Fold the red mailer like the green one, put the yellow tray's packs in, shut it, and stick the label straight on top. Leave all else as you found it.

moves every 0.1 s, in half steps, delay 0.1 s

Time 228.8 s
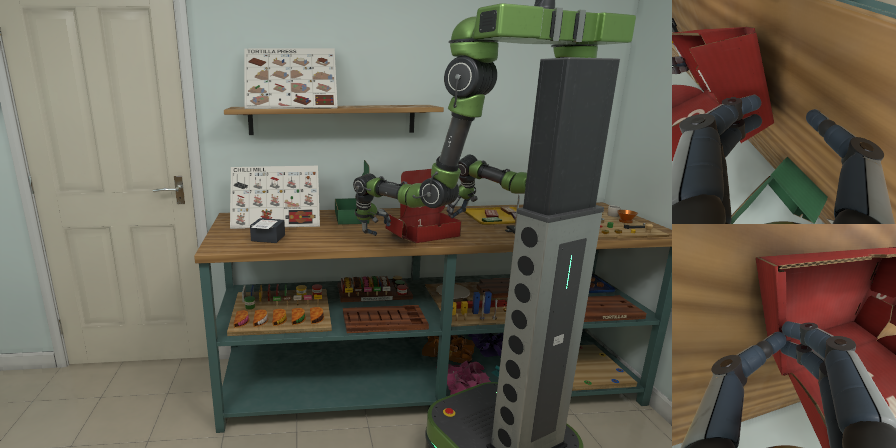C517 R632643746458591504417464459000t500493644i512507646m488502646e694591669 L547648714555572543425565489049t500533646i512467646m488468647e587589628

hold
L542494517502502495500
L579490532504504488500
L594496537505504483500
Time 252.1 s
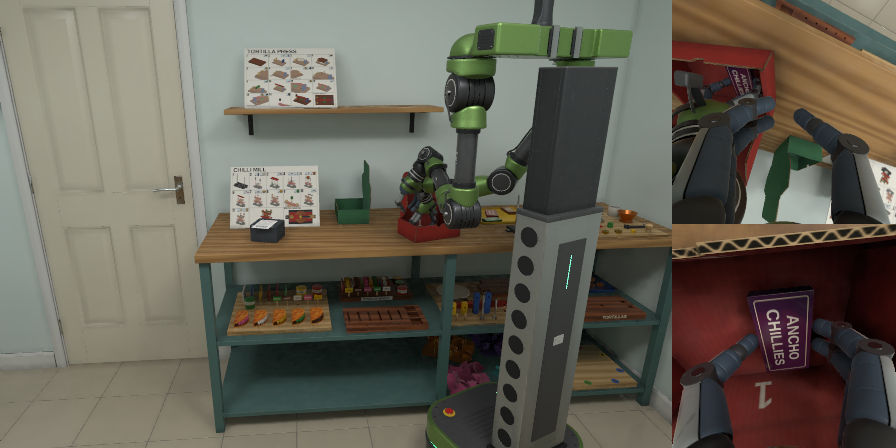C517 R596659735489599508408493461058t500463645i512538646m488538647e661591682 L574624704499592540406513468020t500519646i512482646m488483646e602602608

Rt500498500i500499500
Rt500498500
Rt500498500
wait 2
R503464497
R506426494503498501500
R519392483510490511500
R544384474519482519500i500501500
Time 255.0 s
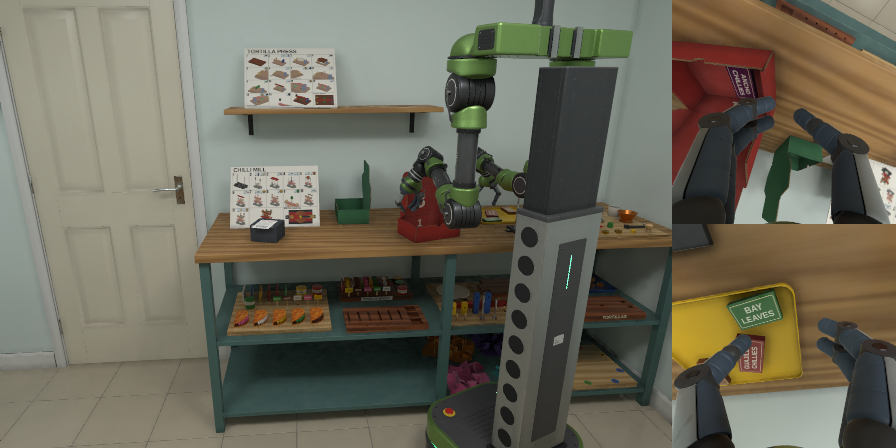C517 R680639783499599516400500498071t500455645i512544647m488544647e690596692 L574624704499592540406513468020t500519646i512482646m488483646e602602608

R592508625494532500500
R588508618494530502500
R566506585496522501500
hold
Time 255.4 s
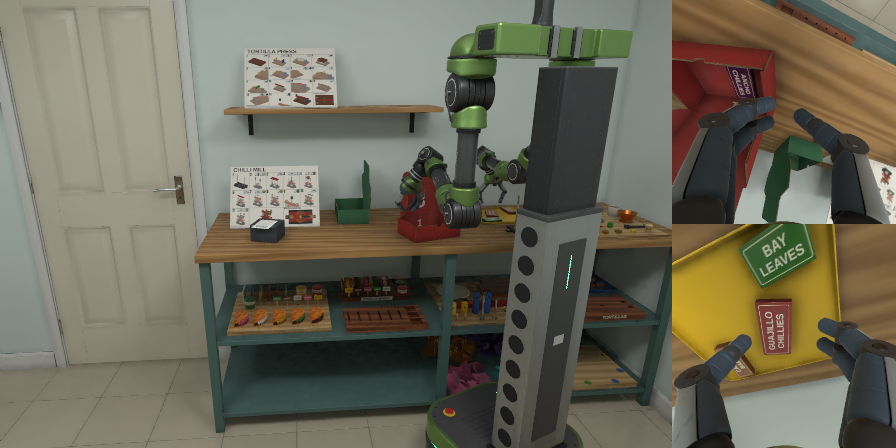C517 R694641802502599513401500516071t500455645i512544647m488544647e691586713 L574624705499592540406513468020t500519646i512482646m488483646e602602608

hold
hold
hold
hold
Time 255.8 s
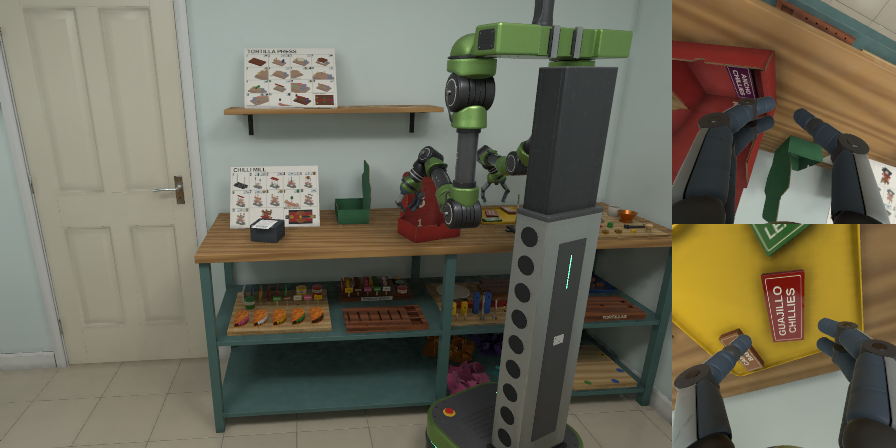C517 R699642809502599512402500521071t500455645i512544647m488544647e692581720 L574624705499592540406513468020t500519646i512482646m488483646e602602608

hold
hold
hold
R497496497
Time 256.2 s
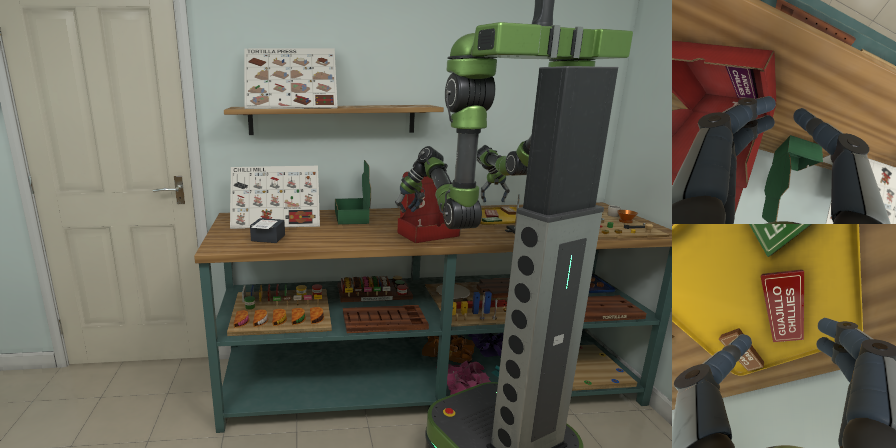C517 R699642809502599512402500521071t500455645i512544647m488544647e692581720 L574624705499592540406513468020t500519646i512482646m488483646e602602608

hold
hold
hold
hold
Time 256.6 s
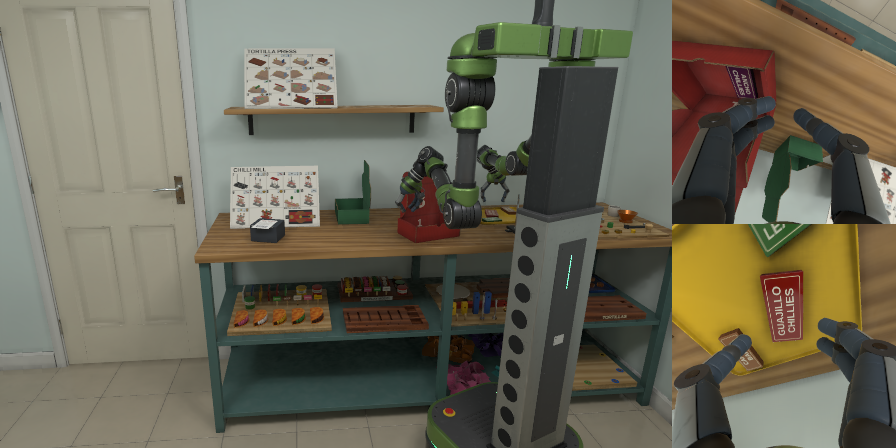C517 R698641808502599512402500521071t500455645i512544647m488544647e692581720 L574624704499592540406513468020t500519646i512482646m488483646e602602608

R499528498
R497556499
R497580499
R496586499
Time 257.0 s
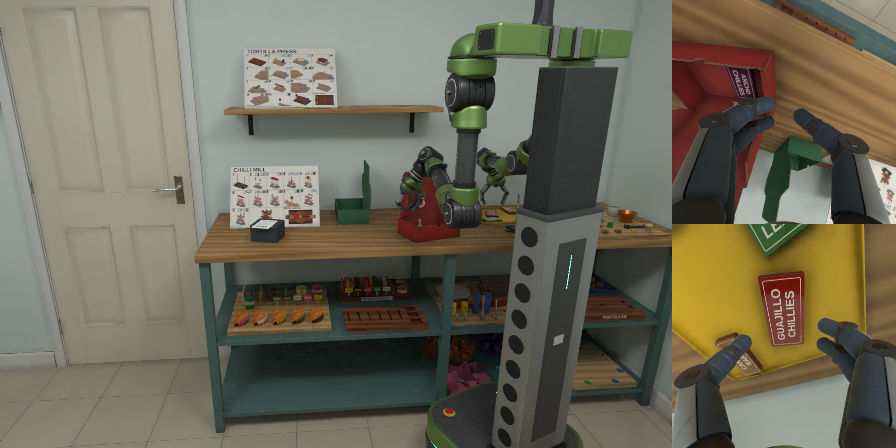C517 R698646809502599512402500521071t500455645i512544647m488544647e692581720 L574624704499592540406513468020t500519646i512482646m488483646e602602608

R497574499
R499554496t500504500i500496500m500496500
R499530496t500505500i500495500m500495500
Rt500505500i500495500
